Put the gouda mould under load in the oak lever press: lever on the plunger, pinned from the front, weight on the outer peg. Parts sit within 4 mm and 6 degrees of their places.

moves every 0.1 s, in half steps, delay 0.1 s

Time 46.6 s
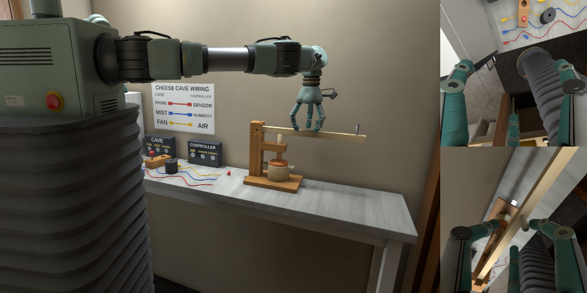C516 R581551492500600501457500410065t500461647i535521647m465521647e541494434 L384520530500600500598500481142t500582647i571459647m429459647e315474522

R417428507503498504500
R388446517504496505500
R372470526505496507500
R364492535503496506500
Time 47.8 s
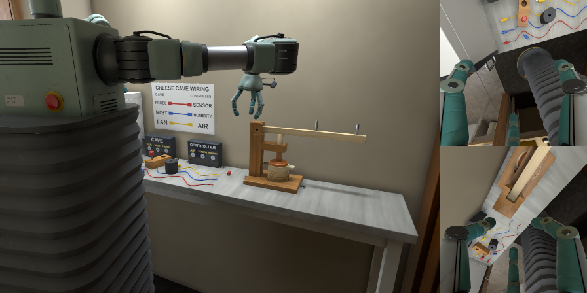C516 R526543510492600503463500407070t500457647i537522647m463522647e540493439 L384520530500600500598500481142t500582647i571459647m429459647e315474522

R375546553498496504500
R377548554498494504500
R377550554
R376552551497496501500
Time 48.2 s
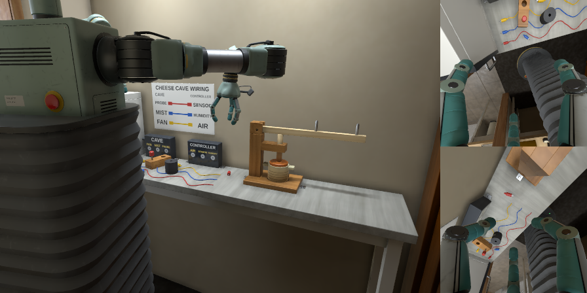C516 R504550520491600502465498406070t500457647i537522647m463522647e535496453 L384520530500600500598500481142t500582647i571459647m429459647e315474522

R376552551498496499500
R376552551498496499500
R377552549498496499500
R377552549499496497500
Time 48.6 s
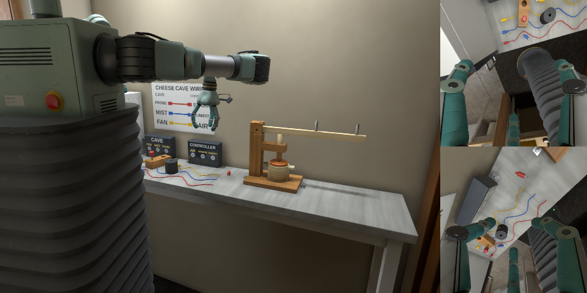C516 R484559529491600500468497405070t500457647i537522647m463522647e526502469 L384520530500600500598500481142t500582647i571459647m429459647e315474522

R377554547499496497500
R377554547500496496500
R376554544500496496500
R376554544500496496500
